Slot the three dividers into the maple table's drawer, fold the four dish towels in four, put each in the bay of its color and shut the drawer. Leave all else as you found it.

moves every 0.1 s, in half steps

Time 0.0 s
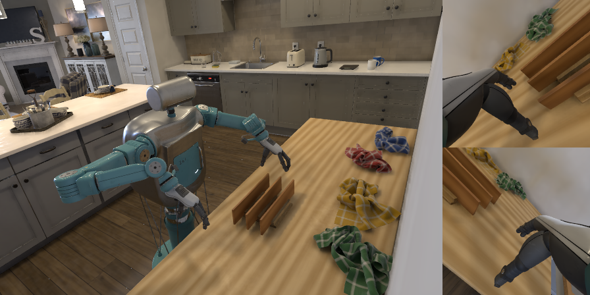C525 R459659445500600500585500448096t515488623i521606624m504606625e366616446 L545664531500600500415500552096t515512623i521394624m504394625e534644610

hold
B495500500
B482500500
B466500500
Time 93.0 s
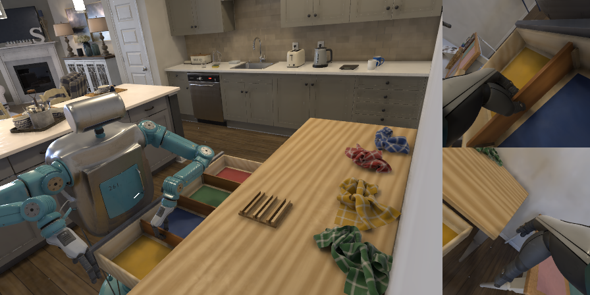C525 R383659400500600500582500442096t515488623i521606624m504606625e290615407 L416708485504600504563494578003t515464625i521446625m503447625e462661565

hold
Li499507498
hold
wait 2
Lt499490497i500505498m501505497
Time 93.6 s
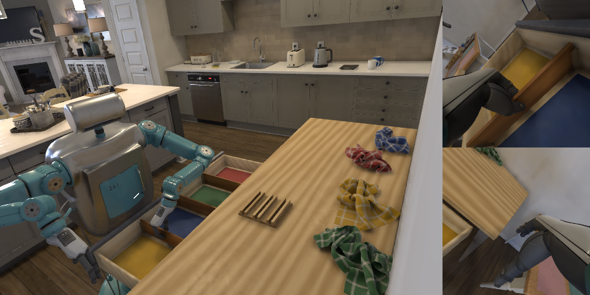C525 R383659400500600500582500442096t515488623i521606624m504606625e290615407 L416708485504600505563494578003t514464625i520445625m503447625e462661565

Lt500497499i500501499m500502499
Lt500501500i500499500m500499500
Lt500501500i500499500m500499500
Lt500501500i500498500m500498500
Lt500502500i500497500m500497500
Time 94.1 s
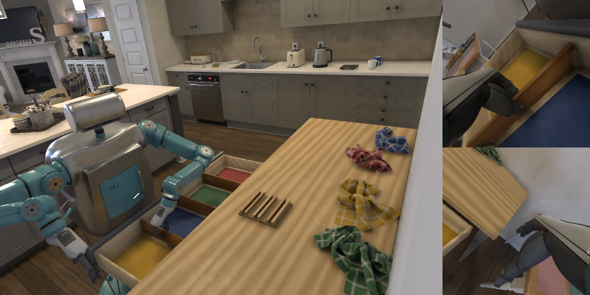C525 R383659400500600500582500442096t515488623i521606624m504606625e290615407 L416708485504600505563494578007t515466625i520443625m503445625e462661565

Lt500506499i500494500m500493500
Lt500510499i500489500m500488500
Lt500507499
hold
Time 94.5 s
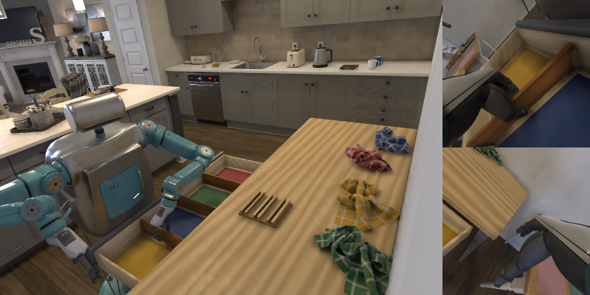C525 R383659400500600500582500442096t515488623i521606624m504606625e290615407 L417708485504600505563494578026t514475624i520433625m503433625e462661565

Li501498500
Lt501500500m501499500
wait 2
L500498500
L500492500
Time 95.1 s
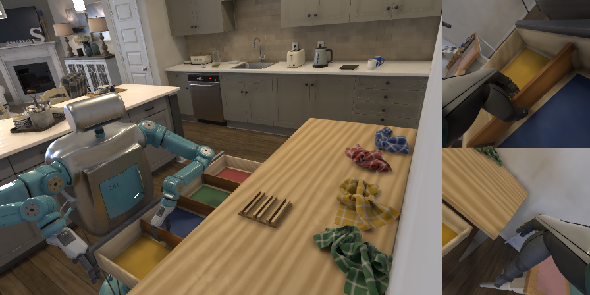C525 R383659400500600500582500442096t515488623i521606624m504606625e290615407 L416708485504600505563494578028t515475624i521432625m504432625e462661565

L500482500
L500464500
L500450500
L500442500
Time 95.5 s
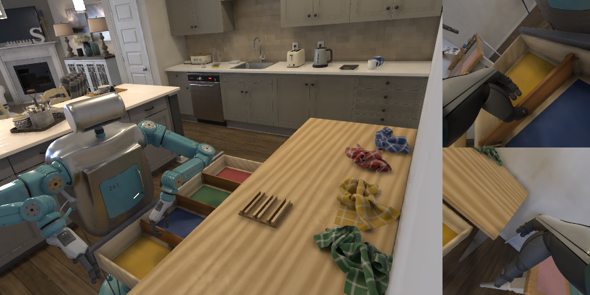C525 R383659400500600500582500442096t515488623i521606624m504606625e290615407 L417699485504600505563494578028t515475624i521432625m504432625e463658564

L500440502
L504442509
L508450523500498502500
L514460542498496502500
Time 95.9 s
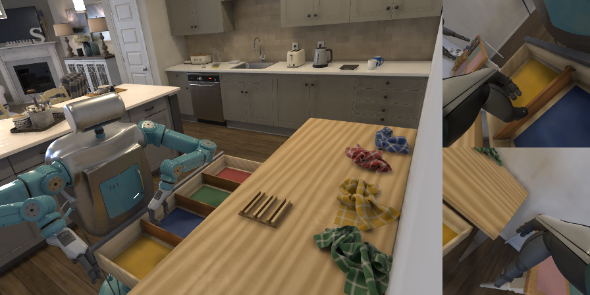C525 R383660400500600500582500442096t515488623i521606624m504606625e290615407 L418688488503600504562495578028t515475624i521432625m504432625e466652564

L522472563496494503500
L530484582494492503500
L534492595494490503500
L538496601494490503500
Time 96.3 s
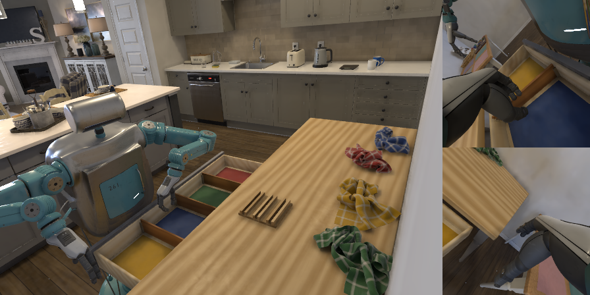C525 R384659400500600500582500442096t515488623i521606624m504606625e290615407 L424685506501600500557499582028t515475624i521432625m504432625e466648586

L538498603494490503500
L536498603495490505500
L538498603495490505500
L540498602495490505500
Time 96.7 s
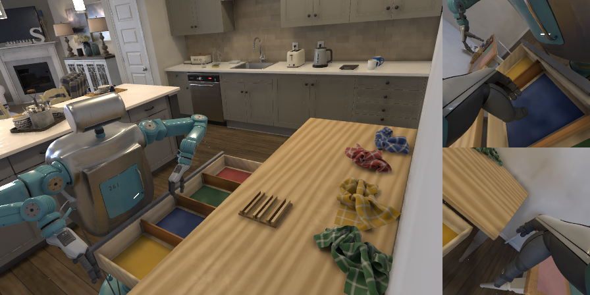C525 R384659400500600500582500442096t515488623i521606624m504606625e290615407 L432684528498600495551505586028t515475624i521432625m504432625e455636617

L538496603496490503500
L536496605496488503500
L536496605494488503500e402408561
L538496605494490503500
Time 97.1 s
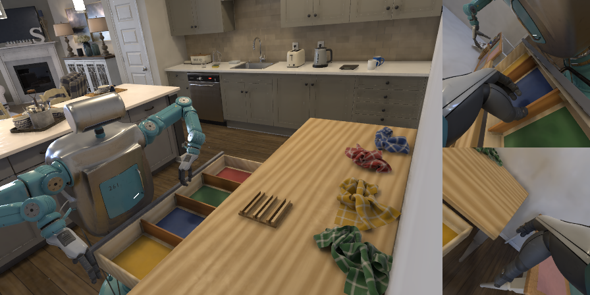C525 R383659400500600500582500442096t515488623i521606624m504606625e290615407 L439683547496600491544509589028t515475624i521432625m504432625e435614636

L534496602494490503500
L525498599494490503500
L514500597494490503500
L498504594493490503500
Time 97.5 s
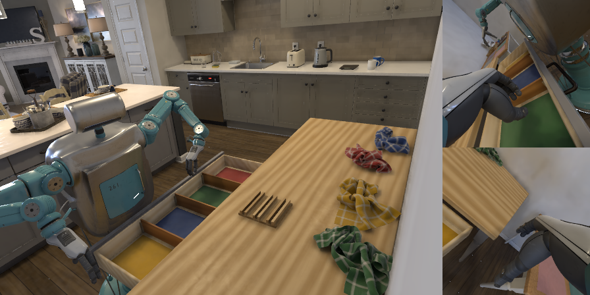C525 R383659400500600500582500442096t515488623i521606624m504606625e290615407 L445682571495599485535516592028t515475624i521432625m504432625e418605642

L482506589493488503500
L469508585492486501500
L463508582492486501500
L460508581493486503500
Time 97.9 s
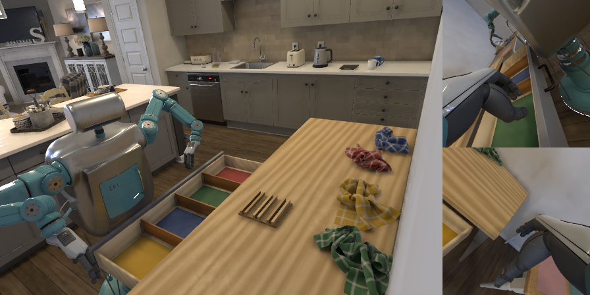C525 R383659400500600500582500442096t515488623i521606624m504606625e290615407 L438684588495597478525523594028t515475624i521432625m504432625e400602644

L460510579493486503500
L461512575494488503500
L466516568494490503500
L475526552496492503500
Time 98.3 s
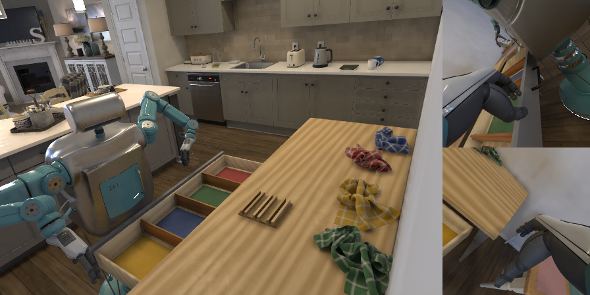C525 R383659400500600500582500442096t515488623i521606624m504606625e290615407 L431687603496596472516528595028t515475624i521432625m504432625e388603644

L482536536496494503500
L492544520
L497548507
L500550500502500500500
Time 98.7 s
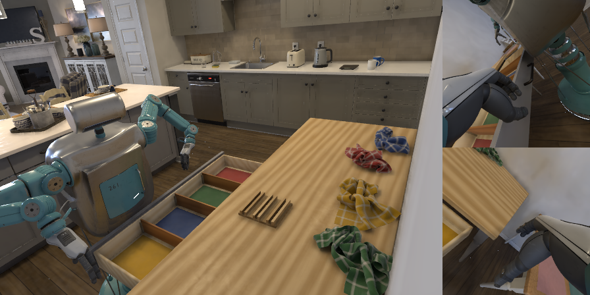C525 R383659400500600500582500442096t515488623i521606624m504606625e290615407 L429696607496595470514530594028t515475624i521432625m504432625e388608645

L500548500
L500536500
L500522502
L500510500
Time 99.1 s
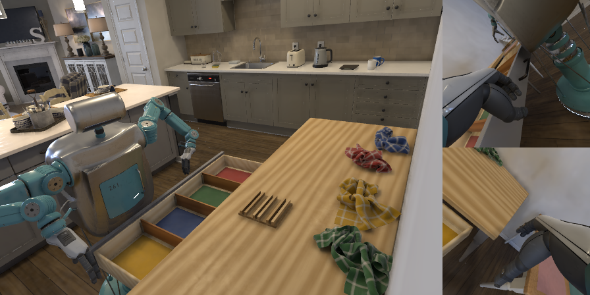C525 R383659400500600500582500442096t515488623i521606624m504606625e290615407 L429703607496596471514529595028t515475624i521432625m504432625e391613646

hold
hold
hold
L504500499
L506500497
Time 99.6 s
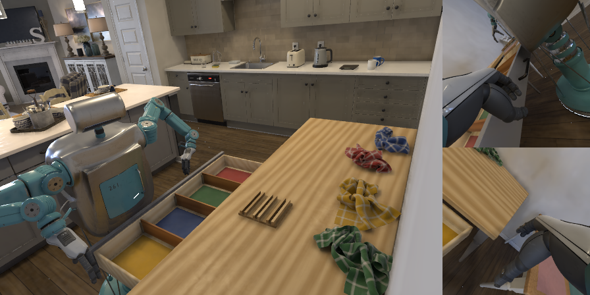C525 R383659400500600500582500442096t515488623i521606624m504606625e290615407 L430703607496596471514529595028t515475624i521432625m504432625e391613646

L511500492
L516500489
L520500486
L520500486e518500501
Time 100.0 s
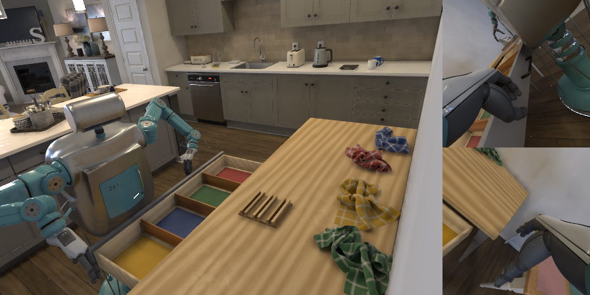C525 R383659400500600500582500442096t515488623i521606624m504606625e290615407 L433704604496596471514529595028t515475624i521432625m504432625e394614646

L522500486e520500500
L525500483e523504502
L529500480e525506501
L536500475
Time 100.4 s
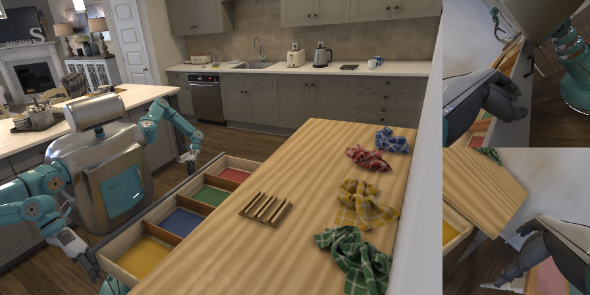C525 R383659400500600500582500442096t515488623i521606624m504606625e290615407 L438703601496596471514529595027t515475624i521432625m505433625e398615647

L541500472m499498501e524518499
L545500469e520526500
L547500469m498497501
L549500468
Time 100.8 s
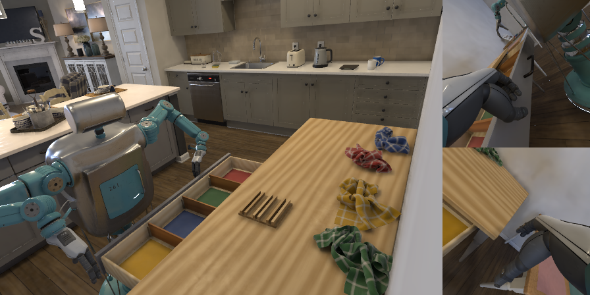C525 R383659400500600500582500442096t515488623i521606624m504606625e290616407 L447703595496596471514529595027t515475624i521432625m504433625e404619646

L551500468m498497500
L551500466m499497500
L551500466
L551500468m499497501
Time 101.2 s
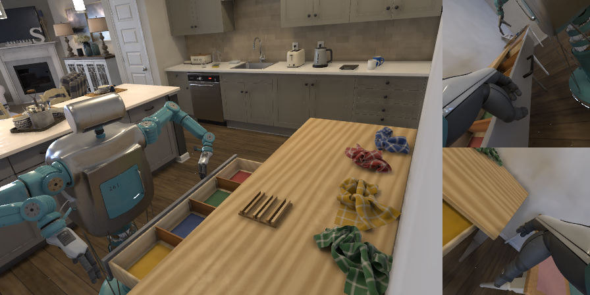C525 R383659400500600500582500442096t515488623i521606624m504606625e290616407 L456703588495596471514529595028t515475624i521432625m504432625e413621645

L551500468
L551500466m499497501
L551500466
L549498466
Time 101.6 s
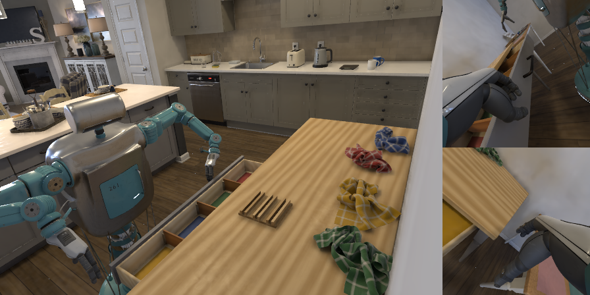C525 R383659400500600500582500442096t515488623i521606624m504606625e290616407 L466704581495596471514529595028t515475624i521432625m504431625e423624642

L549498466
L551500466
L551500466
L551500468
